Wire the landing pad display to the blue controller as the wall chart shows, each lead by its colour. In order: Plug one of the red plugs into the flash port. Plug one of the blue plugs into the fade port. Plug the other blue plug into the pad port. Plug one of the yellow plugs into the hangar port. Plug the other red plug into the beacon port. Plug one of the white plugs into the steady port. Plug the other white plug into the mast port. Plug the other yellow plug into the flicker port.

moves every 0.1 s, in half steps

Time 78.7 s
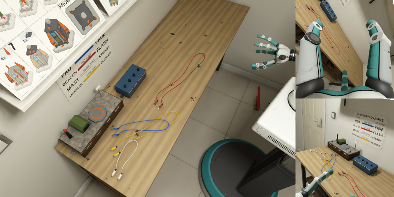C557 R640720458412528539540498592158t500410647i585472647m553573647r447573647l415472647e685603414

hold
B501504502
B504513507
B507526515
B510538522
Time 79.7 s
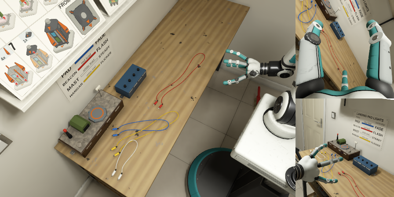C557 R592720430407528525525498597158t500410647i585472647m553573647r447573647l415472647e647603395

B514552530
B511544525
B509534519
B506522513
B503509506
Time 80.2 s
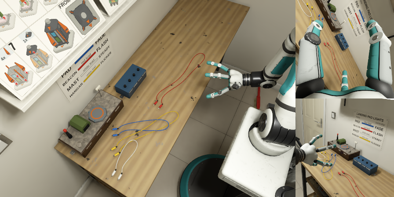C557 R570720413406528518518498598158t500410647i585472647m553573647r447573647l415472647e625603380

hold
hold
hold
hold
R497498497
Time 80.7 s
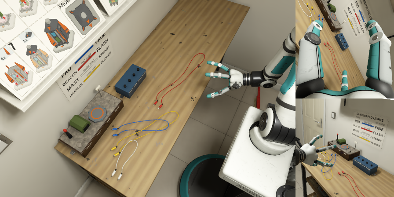C557 R571720414406528518518498598158t500410647i585472647m553573647r447573647l415472647e624603380

hold
hold
hold
R485508509500490490500t500503500i497501500m498497500r502497500l503501500
R466518521499480479500t500507500i493502500m496494500r504494500l507502500
R440534537498472473500t500510500i491503500m495492500r505492500l509503500
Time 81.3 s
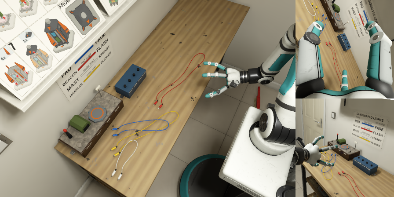C557 R569721415406533513513497599158t500412647i583473647m551571647r449571647l417473647e621603380

R418550548499470469500t500510500i490503500m494492500r506492500l510503500
R409558554499470469500t500509500i490503500m494492500r506492500l510503500
R409560554499470471500t500506500i490503500m494492500r506492500l510503500
R411560552499472471500t500505500i490503500m494491500r506491500l510503500
R411560550501474471500t500505500i490504500m494491500r506491500l510504500
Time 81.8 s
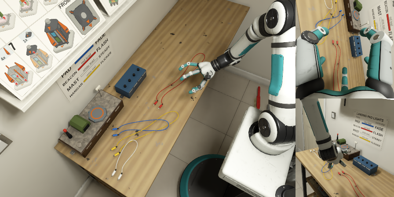C557 R544738429421559485481500598126t500427647i566478647m541557647r459557647l434478647e602611391

R412562548501474471500t500507500i490504500m493491500r507491500l510504500
R412566547501474471500t500508500i490504500m493491500r507491500l510504500
R412568547500474473500t500508500i489503500m493491500r507491500l511503500
R417570544500474473500t500508500i489503500m493491500r507491500l511503500
R427568536500474473500t500509500i489503500m493491500r507491500l511503500
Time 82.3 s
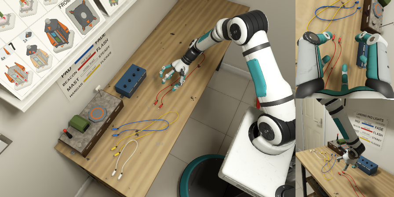C557 R521757442445577466458509590096t500439647i551483647m531543647r469543647l449483647e582632402

R438564528500476475500t500509500i489504500m493491500r507491500l511504500
R457556516500482482500t500509500i489504500m493490500r507490500l511504500
R476544506501488488500t500509500i494502500m497495500r503495500l506502500
R490522500501494494500t500510500i495502500m497495500r503495500l505502500
Rt500511500
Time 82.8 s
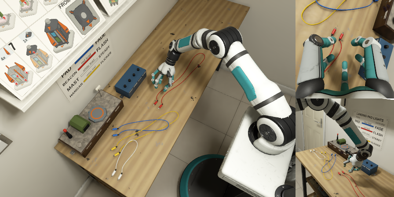C557 R511771446463583459446517582070t500452647i539488647m524533647r476533647l461488647e571650406

Rt500506500
Rt500506500
hold
hold
R502496499
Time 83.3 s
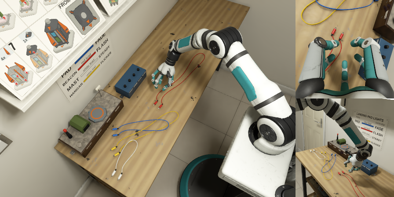C557 R511771446464584459446517583059t500463647i536489647m522530647r478530647l464489647e571650406

hold
hold
hold
R496514485t500505500i496501500m497497500r503496500l504501500
R491530469t500508500i492502500m495494500r505494500l508502500
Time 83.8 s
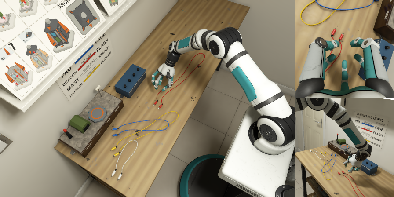C557 R511772445463584459446517583057t500464647i536489647m522530647r478529647l464489647e570650406

R489536462500498500500t500510500i490503500m494491500r506491500l510503500
R486534466i494502499m496495499r504495499l506502499
R488536466500498500500t500506499i494502499m496495499r504495499l506502499
R490538467500498502500t500503499i496501499m498497499r503497499l504501499
R487538468498496501500t500504498i493502498m496494498r504494498l507502498
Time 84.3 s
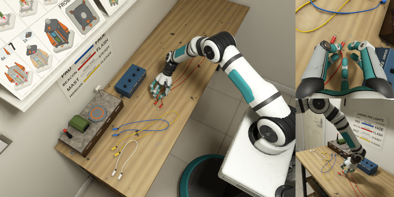C557 R507784435464583458444517581034t500475646i525492646m515521646r486520646l476492646e566654405

R488540472t500501500i499500500m499499500r501499500l501500500
R491536479500498500500t500501500i499500500m499499500r501499500l501500500
R492530484500498502500t500503499i496501498m498497498r502497498l503501498
R494520490t500499500i501500500m501500500r499500500l499500500
R498516493t500499501i501500501m501501501r499501501l499500501
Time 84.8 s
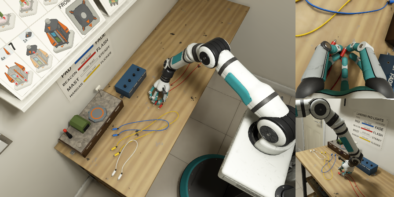C557 R504792431464583456443518580028t500477646i522493645m513518645r487517645l478493645e563661405

hold
hold
R502500499
Rr499501501
hold
Rl499500501
